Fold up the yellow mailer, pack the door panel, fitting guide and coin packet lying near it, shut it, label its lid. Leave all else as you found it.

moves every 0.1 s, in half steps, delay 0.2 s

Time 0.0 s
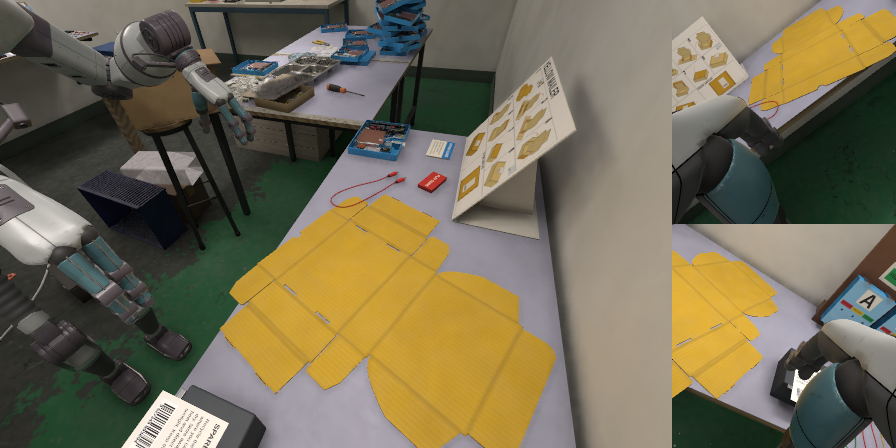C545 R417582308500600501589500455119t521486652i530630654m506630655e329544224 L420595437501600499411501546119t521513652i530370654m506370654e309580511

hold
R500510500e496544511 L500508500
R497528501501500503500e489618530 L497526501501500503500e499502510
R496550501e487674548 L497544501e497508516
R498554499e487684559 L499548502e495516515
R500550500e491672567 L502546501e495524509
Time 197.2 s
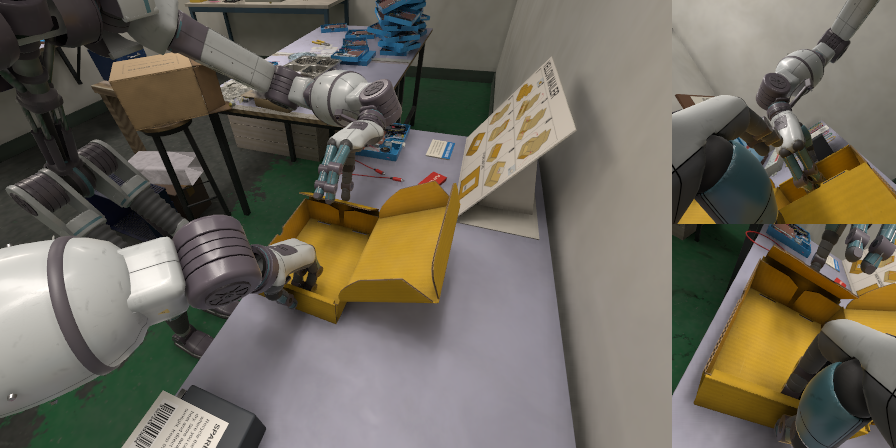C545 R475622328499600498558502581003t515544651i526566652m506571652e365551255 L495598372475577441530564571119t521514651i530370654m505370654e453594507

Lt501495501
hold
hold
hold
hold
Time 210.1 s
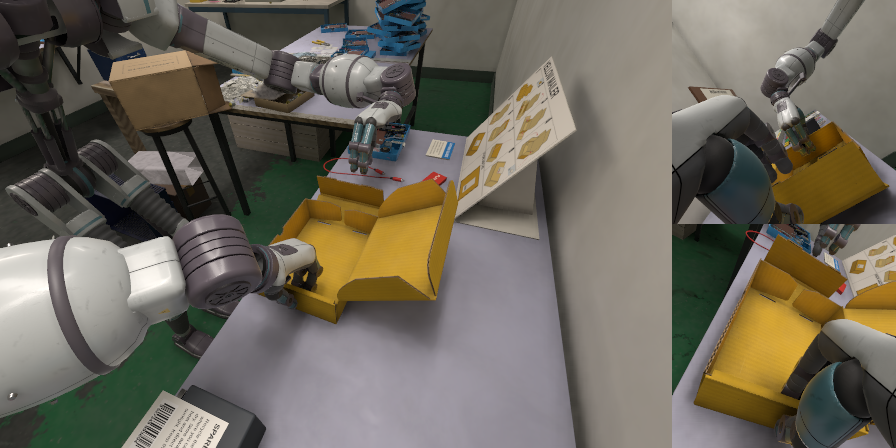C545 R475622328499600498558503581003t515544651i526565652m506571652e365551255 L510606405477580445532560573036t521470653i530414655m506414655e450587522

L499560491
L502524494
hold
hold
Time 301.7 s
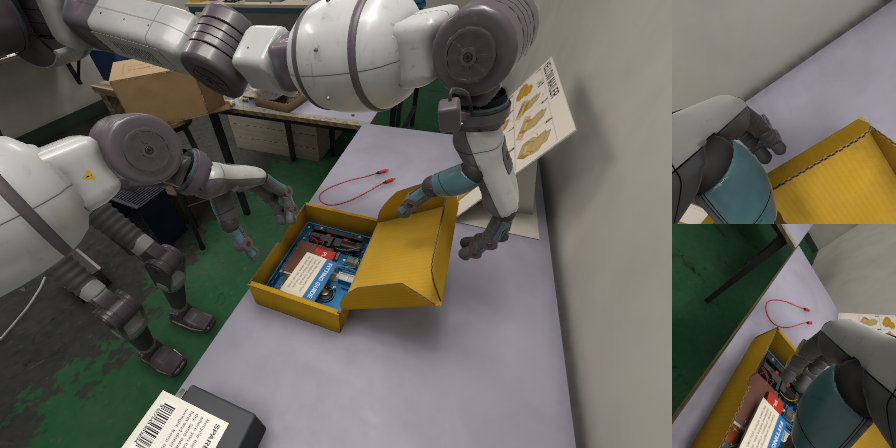C545 R464598346536591479542504590080t521507653i530609654m506608654e362543247 L536585330459590516417456533095t521500653i530384654m506384654e448540400

R467520522509488467500 L443454524504500512500e511524540
R470526523510488465500 L441442528504500508500e517516559
R472534518510488465500 L436444530502500507500t500499500i500502500m500501500e523506572
R479542512507490475500 L429450532502500507500e526496581
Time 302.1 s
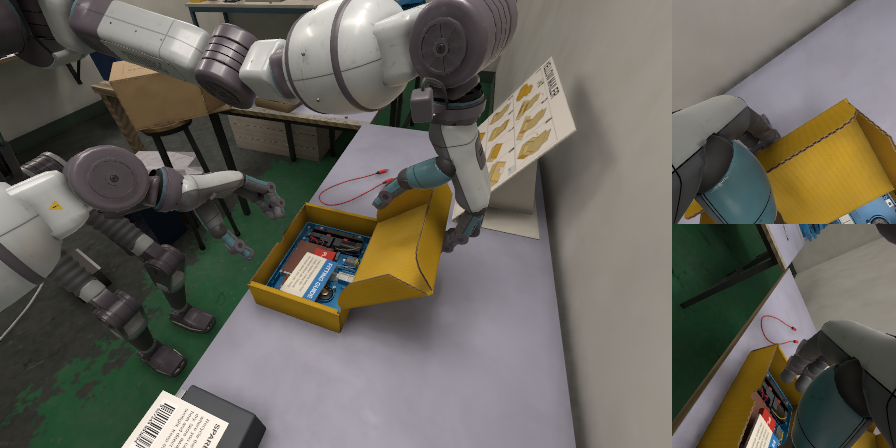C545 R458601350556582489534489593080t521507653i530609654m506608654e350552243 L525581333453586519420449532095t521500653i530384654m506384654e449548407

R487550506503494486500 L425458533502498507500t500498500e527488586
R499562504 L422470534502498507500t500496500m500504500e523486585
R504572501501500498500 L422480536501500509500t500494501i500504501m500502500e521480586
R512562496 L427496533t500484501i500511501m500505500e516478582
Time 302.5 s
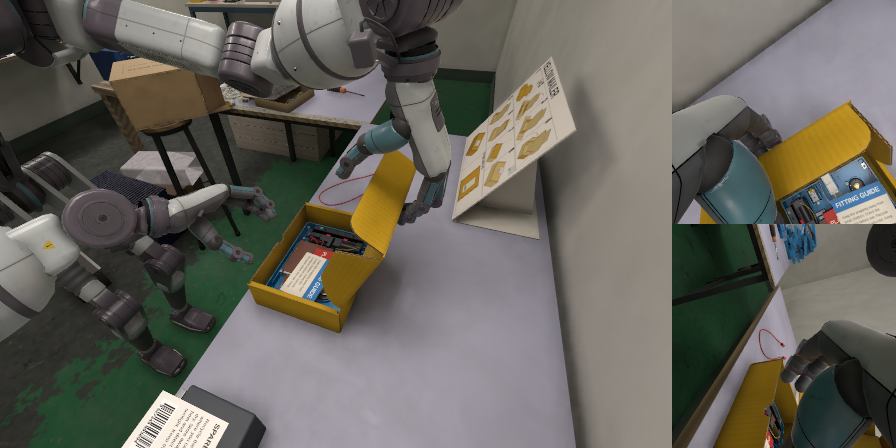C545 R454610354570571498525479595080t521507653i530609654m506608654e339565244 L508571340451585520421447531093t521498653i530385654m506385654e454548429

R515544493 L435512528t501480500i500514501m500506500e512480574
R515520493 L453522519499498502500t500490500i500508500m500503500e508482562
R506510496 L473532512496498499500t500496499i500506499m500506500e506488549
L487532506496500494500t500502499m500506500e502488541
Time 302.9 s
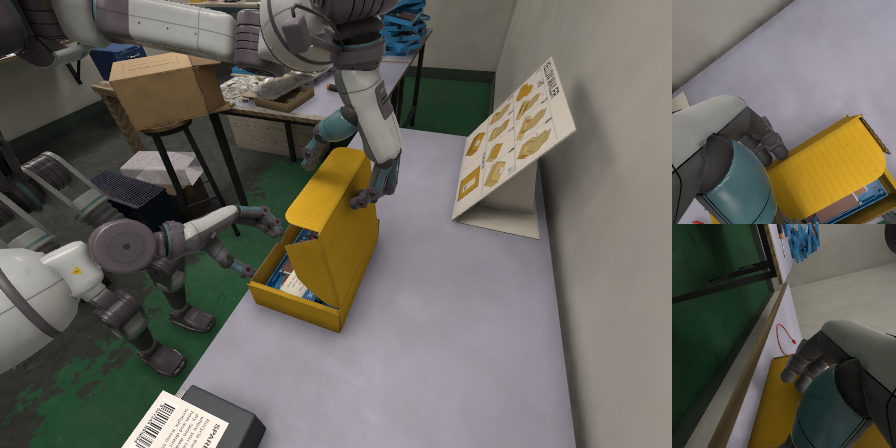C545 R457620353570571498525478594080t521507653i530609654m506608654e339570246 L494570345449583521422445531071t522483654i530394655m506390654e456545442

Rm499500500 L490534505496500492500t500506500i500499500m500506500e501498534
L490532505496500492500e498508531
L490536505494500492500i500498500m500502500
L490534505494500492500t500504500i500497500m500499500
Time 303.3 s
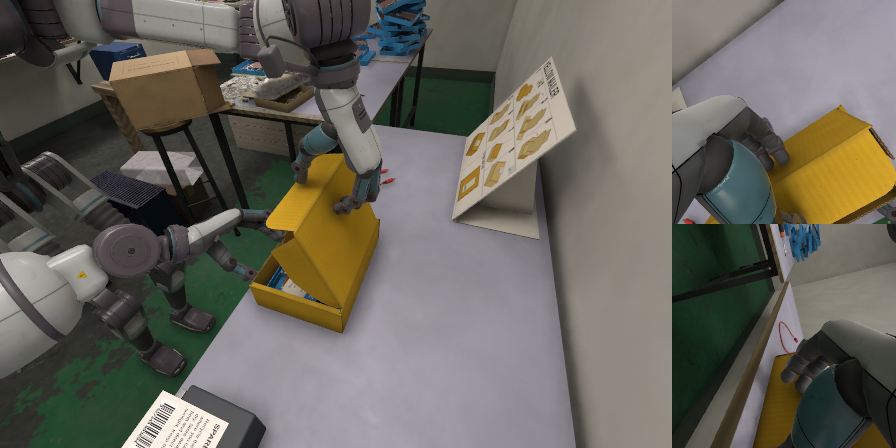C545 R458621353570571498525478594080t522507653i530609654m506608654e339570246 L490577347453586520420449532063t522482653i530400655m506396655e457543451

L485536505495500490500m500498500
L480536510492498480500i500499500
L472536513487498470500t500501500i500499500m500497500
L469536516485500465500i500499500
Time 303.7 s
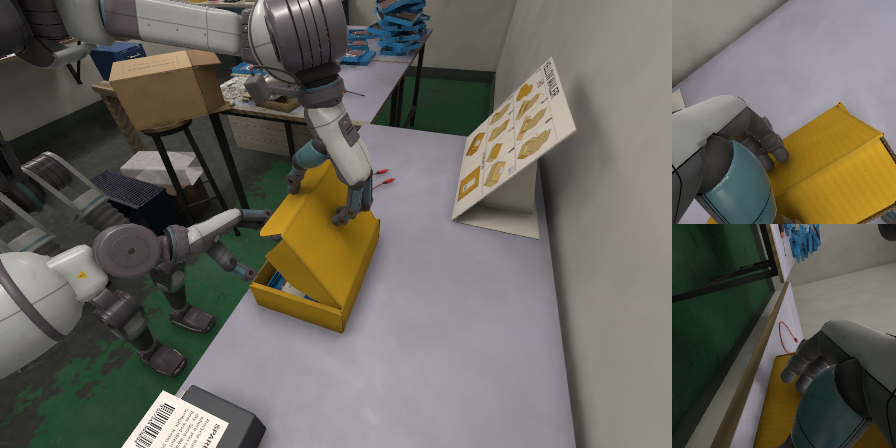C545 R458621352570571498525479594080t522507653i530609654m506608654e339570246 L487585348460590516416457533073t522490653i530396655m506396654e455549459

L467538514485502465500i500498500
L471540511486500467500t499499500
L475540510486500467500
L482536509487500470500
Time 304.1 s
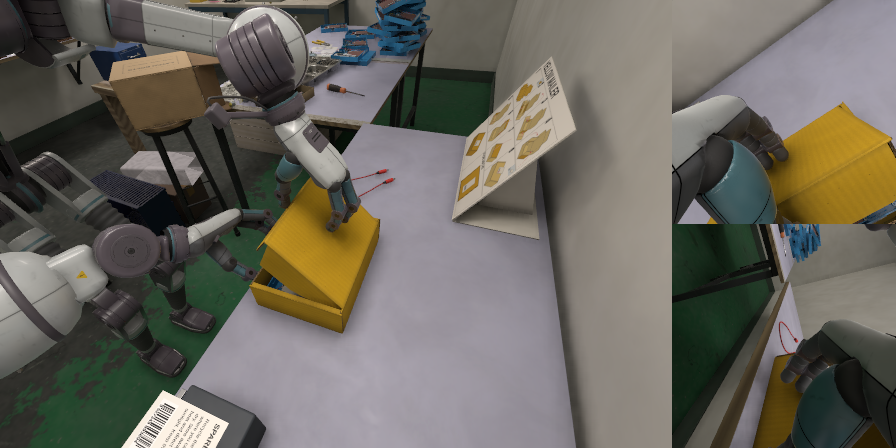C545 R458621353570571498525479594080t522507653i530609654m505608654e339570246 L482593350483598507409482536077t522492653i530395655m506394654e451555471

L485536507488502473500t499497500e483522536
L492524504491500482500
L497512501
Lt500497500i500501500m500501500
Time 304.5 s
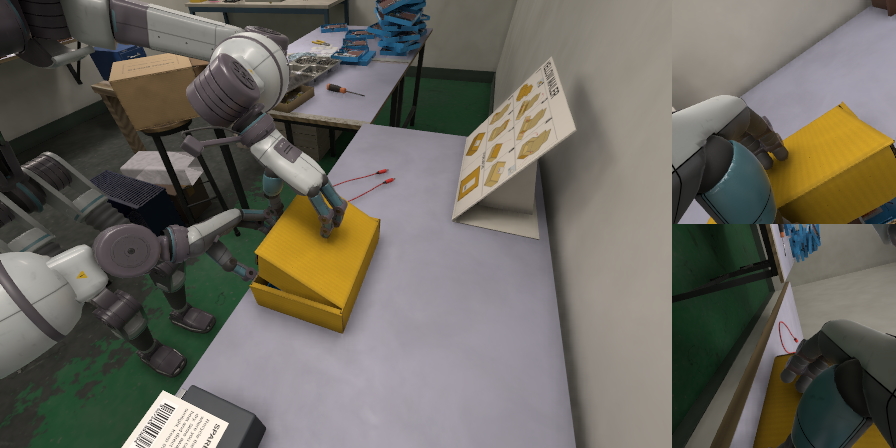C545 R458621352570571498525479594080t522507653i530609654m505608654e339570246 L478600352504600499407504537078t521492653i530394655m506394654e448560478

Lt501494500i500503500m500502500
hold
Lt501494500i500503500m500503500
Lt501494500i500503500
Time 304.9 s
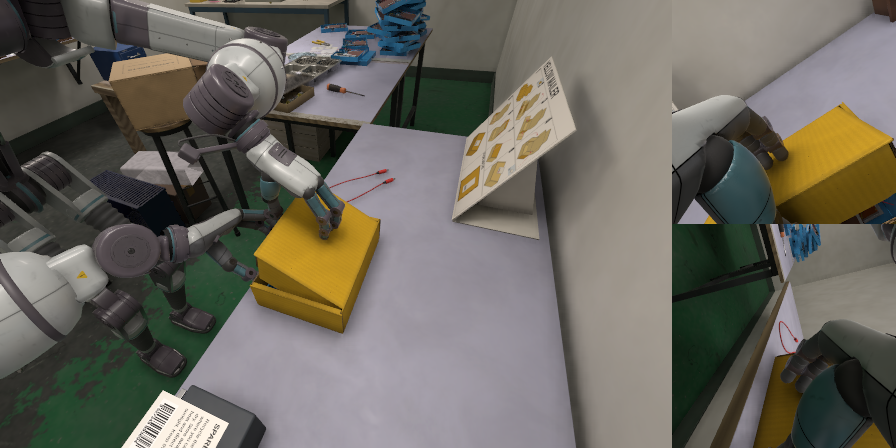C545 R458621352570571498525479594080t522507653i530609654m505608654e339570246 L478601352505600498407506536076t521491653i530395655m506394654e448560479

Lt500496500i500502500
Lt500498500i500501500m500502500
hold
L499508502499500496500t500499500m500501500
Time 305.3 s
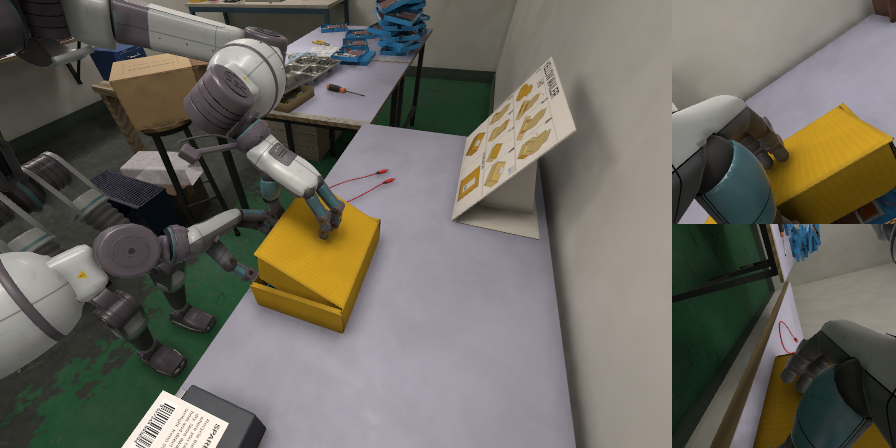C545 R458621352570571498525479594080t522507653i530609654m505608654e339570246 L478601352506600498407506537073t521489653i530396655m506394654e448560479

L495520502496500488500t501500500i500499500m500499500
R488500504 L490528505493500483500t500501500
R468496512500498500500i500499500 L487530506491500482500t500499500m500499500
R458492506503504499500t500504500i500496500m500496500 L488528504494500487500t500499500
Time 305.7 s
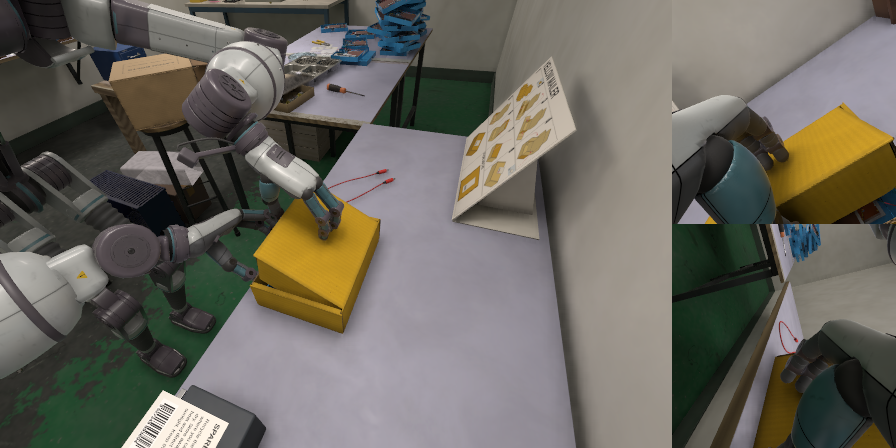C545 R457621352570571498525479594080t522507653i530609654m505608654e338570246 L478603352511599496408512536075t521490653i530396655m506394654e446563481

R460490492509512499500t500507500i500492500m500493500 L486526504499500497500t499500500i500499500m500499500
R468488472513520498500t500510500i500490500m500490500 L481520506505500510500t500504500i500495500m500496500
R474484455518526498500t500511500i500489500m500489500 L475510510508500520500t500506500i500492500m500494500
R476484447520530497500t500510500i500489500m500489500 L468502512509500522500i500492500m500495500e508486496
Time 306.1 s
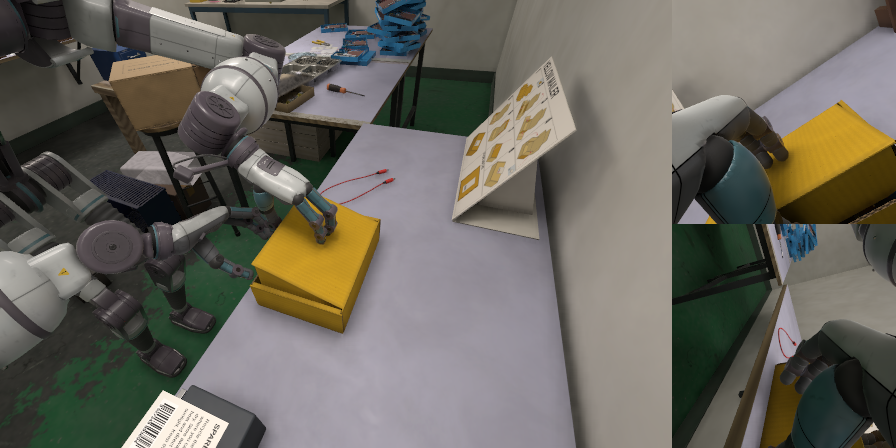C545 R450620353570571497528476593073t522511653i530604654m505604654e331574245 L476607353518598493409520536078t521491653i530394655m506391654e444566483

R476482447520532497500t500509500i500489500m500489500 L466502513509500522500t500502500i500496500e508486496
R476482447520532497500t500509500i500490500m500490500 L470506513507500517500i500501500
R477482445521534495500t500509500i500490500 L475512510505500510500m501502501
R477482445521534495500t500510500i500495500m500495500 L482516509m501503501
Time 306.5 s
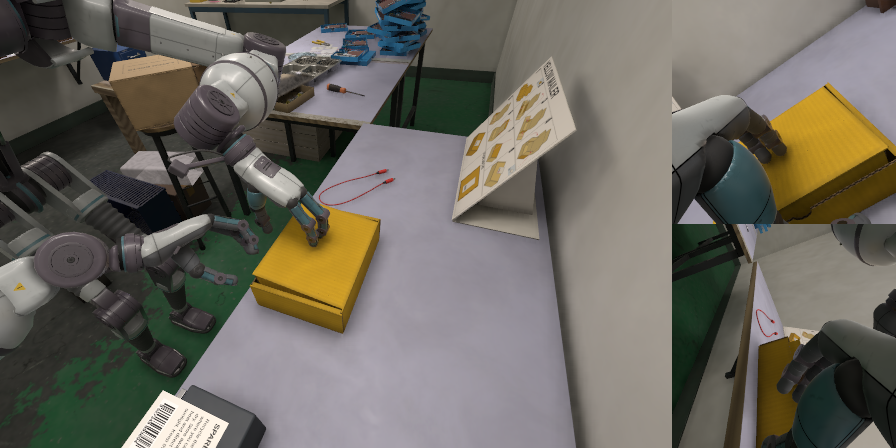C545 R445617343570571494545463581046t522523653i530590654m505590654e314582246 L469608355505600498407505537092t521497653i530385655m505383654e445565482

R477484445520532497500t500504500i500497500m500496500 L483520507m500505501
R477482445518532496500t500504500 L490516505501498503500m500505500
R477482445518534496500t500505498i500495499m500498499 Li500499500m500501500
R476482447520534497500t500501500i500499500m500499500 L504490499501500503500t500496500i500503500m500504500
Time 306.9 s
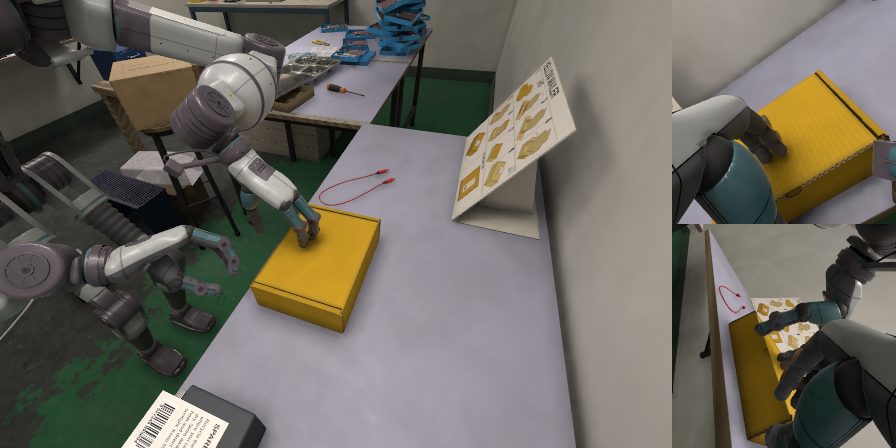C545 R441613331569572489561451563027t522534653i530581655m505582655e297589250 L465611357501600500407501537090t521497653i530387655m506385655e444566483

R478484448520534497500t499500500e444530533 L515466495t500492500i500507500m500507500
R478482448520532497500 L524450493499504502500t500490500i500510500m500509500
R479482446518532496500 L525454496500512500500t500489500i500510500m500510500
R477482445518534496500 L527470503502522501500t500489500i500510500m500511500
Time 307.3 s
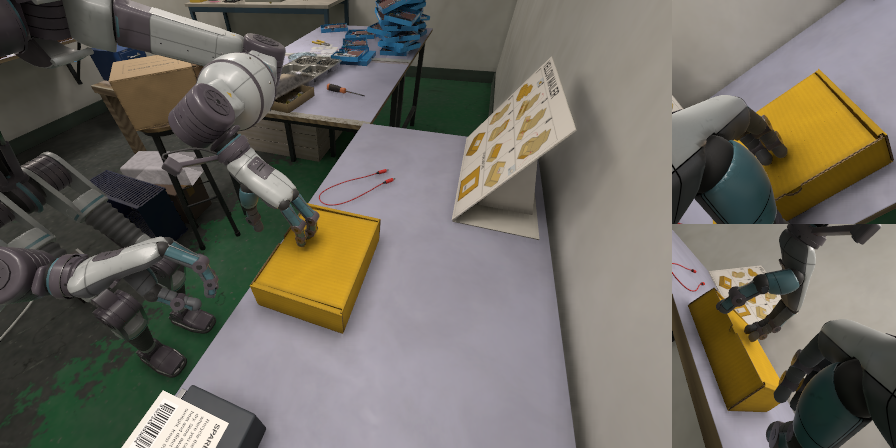C545 R436609320566573485572443539023t522536653i530579654m505580654e284594255 L465609357500600500407500537083t521493653i530391655m506388655e445565483

R476482447520534497500 L533476508500532500500t500490500i500510500m500511500e501466532
R478482448520534497500 L535484510497536501500t500491500i500511500m500511500e498468542
R479482446520534498500 L536486513497538501500t500492500i500511500m500511500
R476482443520534498500 L532490511497538501500t500492500i500506500m500510500
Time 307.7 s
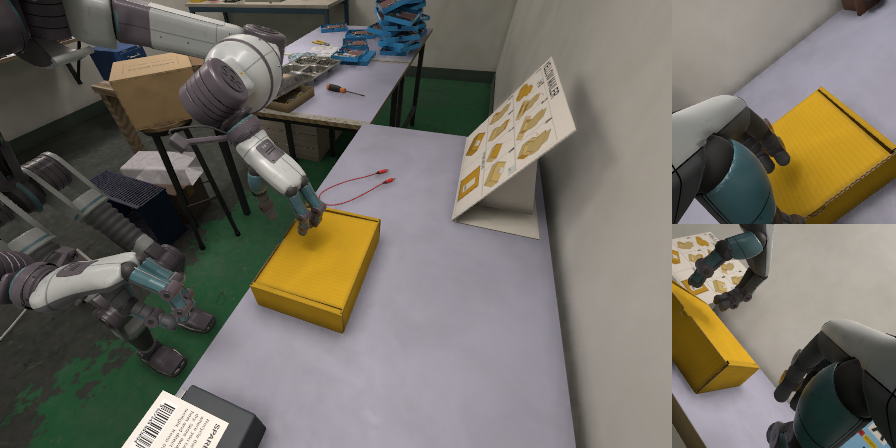C545 R431605307563575481577437510024t521536653i530580654m505580654e273600263 L472601357500600500415500553053t521478653i530406655m506404655e446557488

R475482434518532496500e475514529 L534488512498538499500t500498500i500504500m500505500
R475486434518530498500e476510521 L532490511498538499500t500497500i500502500m500503500
R478490435515526499500e479506516 L534488512498536499500i500503499
R481500434509518499500e475492504 L532490511499536502500t501492498i500507498m500504499
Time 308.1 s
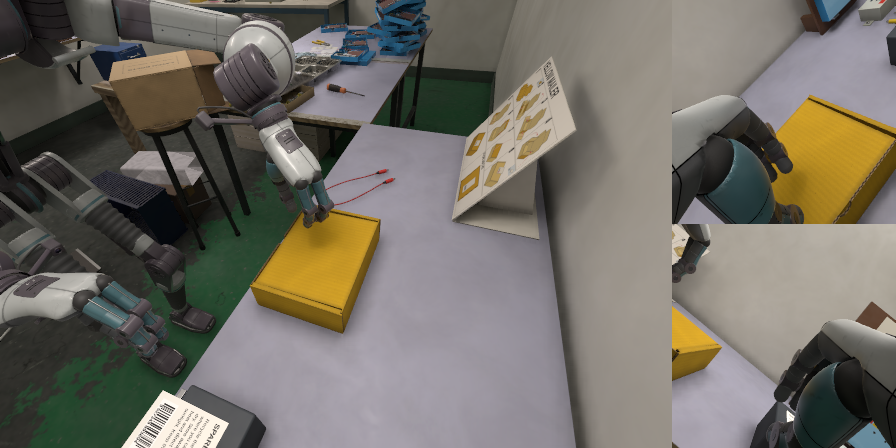C545 R427601296560577479576437486024t521536653i530580654m505580654e269603268 L478599359500600500430500572036t521471653i530414655m506414655e445554493

R483508428e464472487 L534490512499538502500t500498500i499500500m500501500
R486508444e470470483 L534490512497538501500i500498501
R493504472500502500500e486484493 L532490511497536501500
Re498498499 L532490511499536502500t500501500
